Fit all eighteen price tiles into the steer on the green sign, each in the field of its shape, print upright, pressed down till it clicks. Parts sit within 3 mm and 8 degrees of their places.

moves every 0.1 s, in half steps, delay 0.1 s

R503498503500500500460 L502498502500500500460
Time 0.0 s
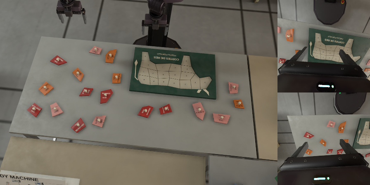C563 R417761487500600500600500498110e433681561 L525779484500600500600500498110e587670520

R501504504498500498460 L506498501500498500460
R501512506494498499460 L512500499500494500460
R501538512485498495500 L530500495498482500500
R500570520473496490460 L551498489498468500460
R510596508466504485460e450588581 L566498485500458500460
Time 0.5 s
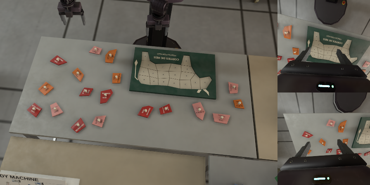C563 R417770490505599489600495500079e426690572 L531779482500600500599500511076e592670520

R526608486463520482460e462586562 L576498481500452500460e561508480
R539604456471536480460 L581500478500450500469e575520471
R550590429481550478500 L584502479502450500500e574524475
R552576413491558477500 L582500482502450500500e572522484
R548564403498558480500 L579498488500450500500e575526487
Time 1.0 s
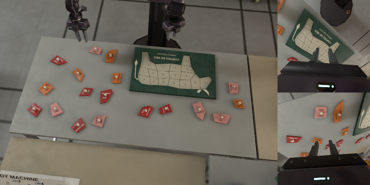C563 R426795478513592464593476473030e418708578 L550779477500600501586500551031e608673515

R538550403502550483500 L573496496500454498500e574530490
R525538410505540487500 L566494504500458498500e561526499
R512530417510528492500 L564492504500460498500e557524506
R491520430516502498500e522612387 L570492503500456498500e561528509
R471512443517476504500e532562386 L578492501500452500500e566534512
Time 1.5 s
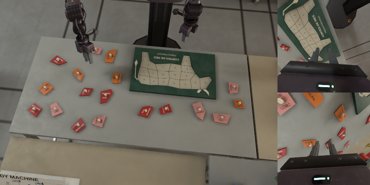C563 R433807452512593465573467440030e411740553 L569778476500600500557500583031e628680515

R464498465514462507500e524510415 L580492499500452500500e565536514
R463496492512458508500e514470444 L577492497500454500500
R458490505508458507500e507454459 L575490498500456500500
R455488510505456505500e507448466 L573490498500456498500
R461492509505462503500e511454469 L563492496500460498500
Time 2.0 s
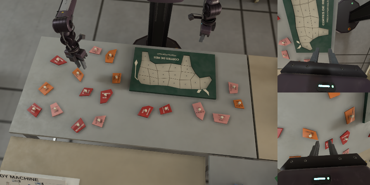C563 R422807446517597481592478468030e416742533 L590776475499600501515500599031e646689521

R468492505503470503500e512466471 L550494495500470500500
R480494504502480502500e509476477 L532496497500482500500
R493496504502490502500 L516500500500490500500
L507500503
R501498504
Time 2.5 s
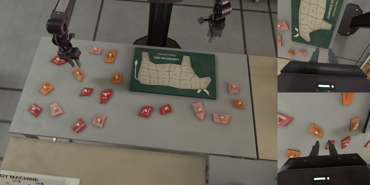C563 R416806447519597487597480487030e418733528 L599775474499600500494499600031e652692526

hold
hold
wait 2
R505498503 L503498503
R505496505 L505498505
hold
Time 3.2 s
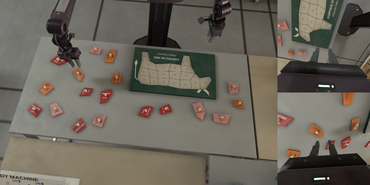C563 R416806447519597487597480487030e418733528 L599775474500600500494499600031e652692526

hold
hold
hold
R503492503e503492495 L500492502e494490493
R503476503e503478495 L500478502e495476495
R502460502e503466495 L503464503e497464495
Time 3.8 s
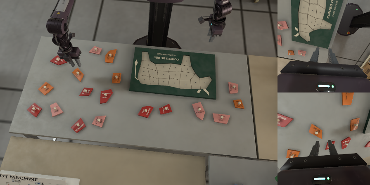C563 R416804448519597487597480487030e418731528 L600773474500600501494499600031e652690527

R503454503e503460493 L503458503e497458495
R503460503e503458493 L503460503e496458493
R502472502e503470493 L502472502e496470493
hold
hold
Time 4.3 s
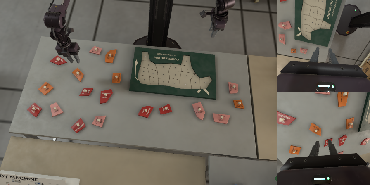C563 R416795448519597487597480487030e418723528 L600764474500600500494500600031e652682526

hold
hold
hold
R505504511503500505500
R507516523507500511500
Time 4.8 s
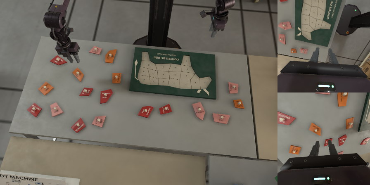C563 R416795447519597487597480487030e418723528 L600764474500600500494499600031e652682526

R516540546507500513500e489498525 Le497500497
R526560570509500512500e481494543
R536572586508502510500
R539576594507502511500
R540566598507500513500
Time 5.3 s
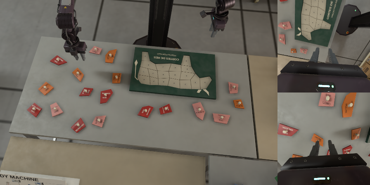C563 R421808461508600495599491485030e414723537 L600764474499600501494499600031e652682527

R540552596508500510500
R538538590505500505500
R537526584
R532516571500500500500
R524512552
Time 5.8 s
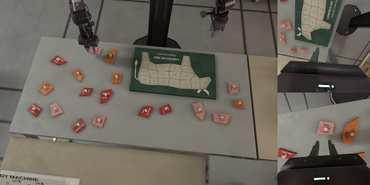C563 R432822486500600499599500485030e411726553 L600764474499600501494499600031e652682526

R515508531
R507504515
hold
hold
hold
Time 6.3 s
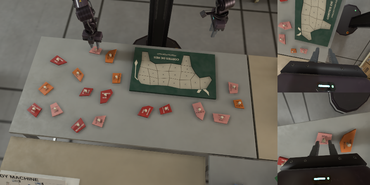C563 R435824494500600499599500485030e411726558 L600764474499600500494499600031e652682526

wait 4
R500498502
hold
hold
hold
R500508502
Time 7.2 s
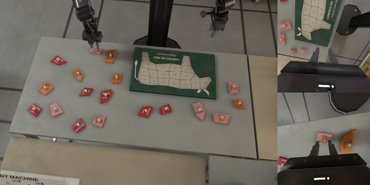C563 R435824494501600499599499485030e411726558 L600764474499600500494500600031e652682526

R501518504
R501524506
R503524503
R502520502
R502514500500500500470
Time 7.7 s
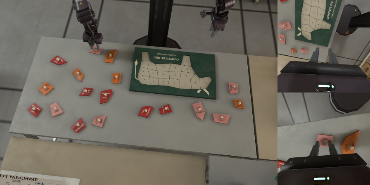C563 R435829495500600500599500485030e411726556 L600764474499600500494500600031e652682526

R500506502
R500502502
hold
hold
hold
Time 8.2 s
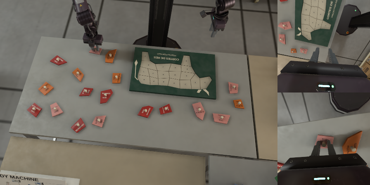C563 R435832494501600500599499485016e411727555 L600764474499600500494500600031e652682526

hold
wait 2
R503488503
R502474502
R508462498500494502500
R519456494500484502500
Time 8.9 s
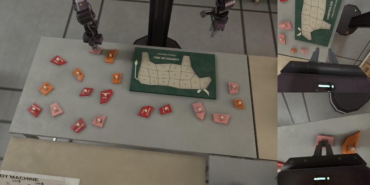C563 R435829494501600500599499485012e411726556 L600764474499600500494499600031e652682526

R539456481500466500500
R561460468500446500500
R575470461500430500500
R583480459500424500500e516498415
R585488459500422500500e523494409
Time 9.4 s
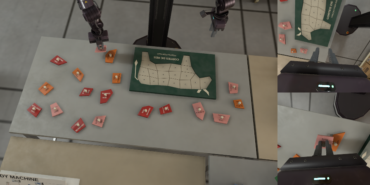C563 R447819488500600500597500525012e412726548 L600764474500600500494500600031e652682526

R587492456500422500500
R585496459500424500500
R585498459498422500500
R585498457498422500500e550494413
R585498457500422500500e559480413
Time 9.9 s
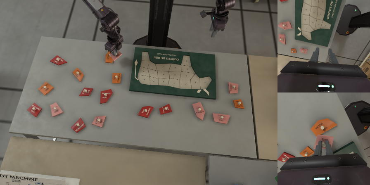C563 R471817475500600500554500584012e420726524 L600764474499600500494500600031e652682526

R583498457500424500500e562480419
R583498457498424500500e568488428
R585498459500422498500e573490433
R583498459500422498500
R583498457498422498500
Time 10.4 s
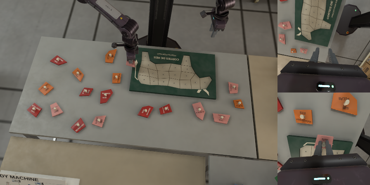C563 R494817463500600500482500598012e438722502 L600764474499600500494499600031e652681526

R583500459498422500500
R585498457498422500500
R583500457500422500500
R581502457500422500500
R583504457498422498500e601490475
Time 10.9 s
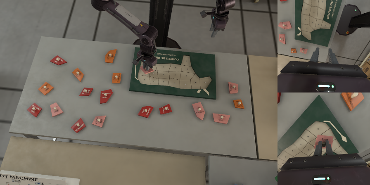C563 R517818450500600500420500560012e461720489 L600764474499600500494500600031e652681526

R579508460498424498500e605494483
R574506463498430500500e600510490
R559506470500442500500
R542506478500456498500
R524502487498474498500
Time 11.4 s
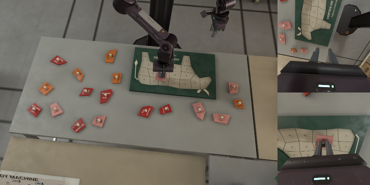C563 R538820440499600501400499497012e487720485 L600764474499600500494500600031e652682527

R509502496498488500500
R502500502
hold
hold
hold
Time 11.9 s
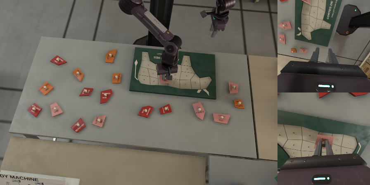C563 R542821437500600500401500484012e492721485 L600764474499600500494500600031e652681526

hold
R495500503
hold
R495498503
hold
hold
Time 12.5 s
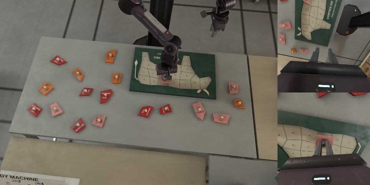C563 R541821437500600500401500484012e492721485 L600764474499600500494499600031e652682526

R498508502
R497518503
R497522503
R496520501
R497512503
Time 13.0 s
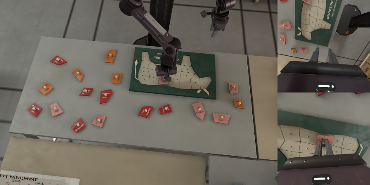C563 R541825437500600500401500484012e493723485 L600764474499600500494500600031e652682526

R497504503
R498500502
hold
hold
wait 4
R497500503500498500500
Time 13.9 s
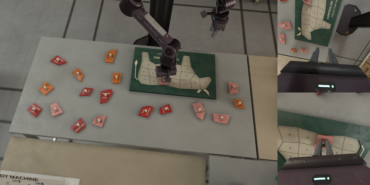C563 R541826437500600500401500484012e493724485 L600764474499600500494500600031e652682526

R498502502
R499506504
R499508504
R498512502
R498516502
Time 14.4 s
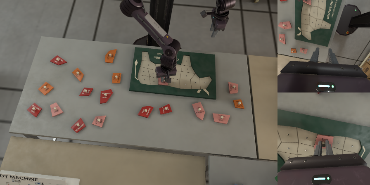C563 R541829437499600500401499484012e494726486 L600764474499600500494500600031e652682526

R498522502
R497530503
R497532505
R497526505502500500500
R497512505
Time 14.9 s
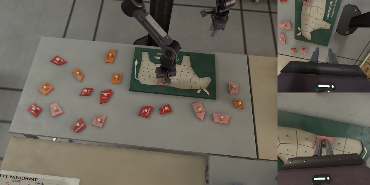C563 R541830437500600499401500484013e495727486 L600764474499600500494500600031e652681526

R497500505
R497496505
hold
hold
hold
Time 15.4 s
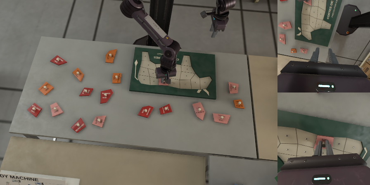C563 R541830437500600500401500484012e494727486 L600764474499600501494499600031e652682526

R497498505500500500518
hold
R497500505
hold
hold
R500496502
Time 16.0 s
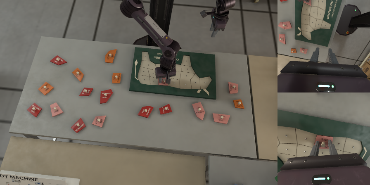C563 R541830437500600500401500484030e494726486 L600764474499600500494500600031e652681527

R500492502
R498482502
R497468503
R497456503
R497454503
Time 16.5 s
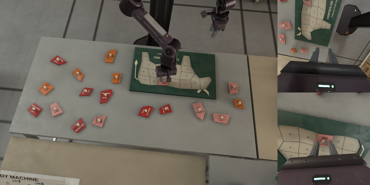C563 R541825437500600500401500484030e493724485 L600764474499600500494499600031e652682527

R497460503
R497474503
R498488502
R498494502
hold
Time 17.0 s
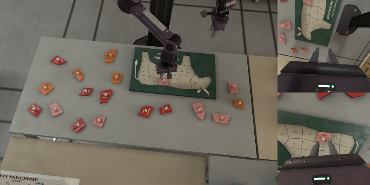C563 R541817437500600500401500484030e491719485 L600764474499600500494499600031e652682526

hold
hold
B502498500
B508492500
B516484499
B524476499
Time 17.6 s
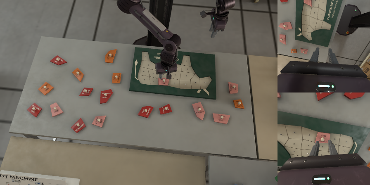C563 R539817436500600500401499484030e489719484 L599764472499600500494500600031e651681525

B531468498
B537462498
B541458498
B543455498
B544454498
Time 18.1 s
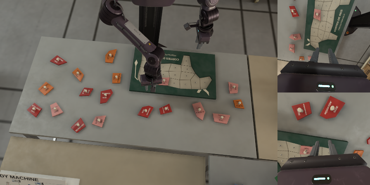C563 R517817416500600500401500485030e470719467 L577764452499600501495499600031e631681507

B544455499
B542457499
B539461498
B533466498
B527472499
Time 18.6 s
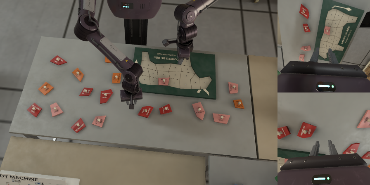C563 R492818394500600500401500485030e445719445 L552764429500600501496499600031e607682484

B520480499
B512489499
hold
hold
hold
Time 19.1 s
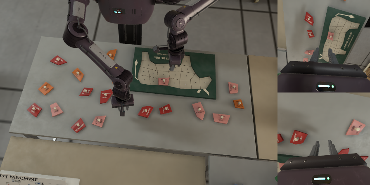C563 R484817387500600500401500486030e434719436 L544764422500600501496499600031e597682475

hold
hold
L494500499
hold
hold
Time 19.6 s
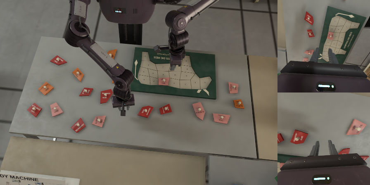C563 R484818387500600500401500486030e435719436 L544764422499600501496499600031e597682474

hold
hold
R487502499500502500500 L489510505
R472506494500504500500 L477530507500502500500
R439510483500510500500 L450568515500504498500
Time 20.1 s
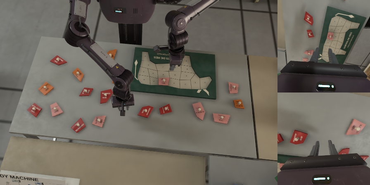C563 R483818387500600500401500487030e435719436 L543766423499600501496499600031e597682474

R406514472500516498500 L425604523500506498500
R387518464500518498500 L406626527500508500500e439524409
R385518464500518500500 L396632529498508500500e418534397
R406516472500516500500 L395622534498508500500e404546399
R430512481500512500500 L397608535498508502500e396554410
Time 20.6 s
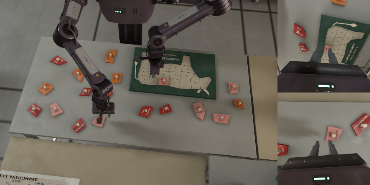C563 R457822378500600500400500502030e422721436 L521797429501600501502499600031e583687454

R459508491500508500500 L397592533498508502500
R481502498 L397578533498508502500
R494500501 L397558533498510502500
L396540531498510500500
L400528530500508500500
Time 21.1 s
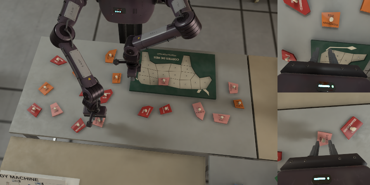C563 R449824375501600500400501506030e418723437 L493819438500600500511500599031e554702435

L408520529500508500500
L426516525498506502500
R501498504 L445512520498504502500
L468508511
L487504505
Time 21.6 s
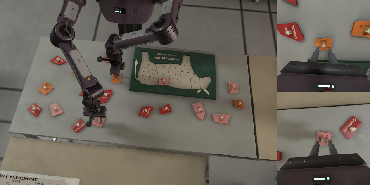C563 R449824375500600500400500506030e419723437 L471824444500600500516500599031e530710434

L498502502
hold
hold
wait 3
R503498503
hold
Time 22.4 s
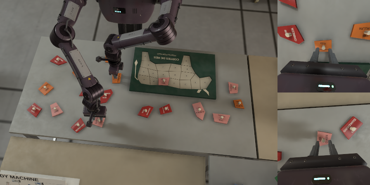C563 R449824375500600500400500506030e419723437 L471824444500600500516500599031e530711434

R503498503
hold
hold
R501508504 L500508502
R502518502 L500518502
R502524502 L502524502e492512500
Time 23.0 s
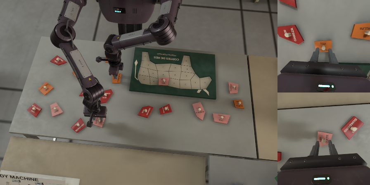C563 R449826375500600500400500506030e419724437 L471826444500600500516500599031e529711434

R500522500 L502524502
R500518502498500500500 L502518502
R501514504498500500470 L500512502500502500470
L500508502
R503502503 L500504502500500500500
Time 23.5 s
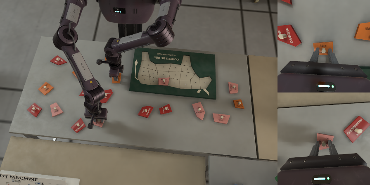C563 R449831375500600500400500506030e421728437 L471831444500600500517500599031e527715434

hold
hold
R500498502
hold
R501498504
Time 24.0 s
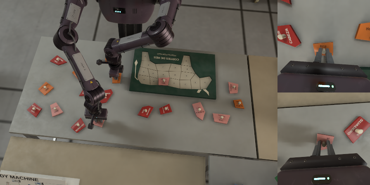C563 R449832375500600500400500506013e421728437 L471831444500600500517500599012e527715434

hold
hold
L502488502
L503474503
L511462504500494500500
L523456503500484500500
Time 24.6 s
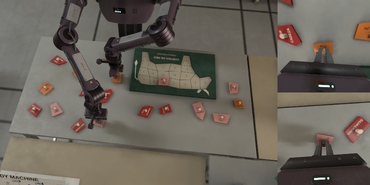C563 R449832375500600500400500506012e421728437 L471829444500600500517500599012e528713434

L554458504500464500500
L584462508500446500500
L607470511500434500500
L615480511500426500500e617490511
L618490513500422500500e617496521
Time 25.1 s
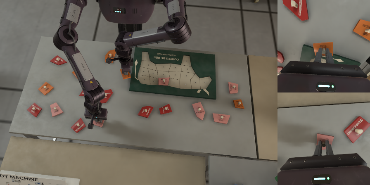C563 R449832375500600500400500506012e421728437 L488819446500600500478500597012e548708433

L618498513500422500500e622504532
L618504513500424498500
L615508511500424498500e632536559
L611508510500426500500e641558581
L607510511500430500500e619548592
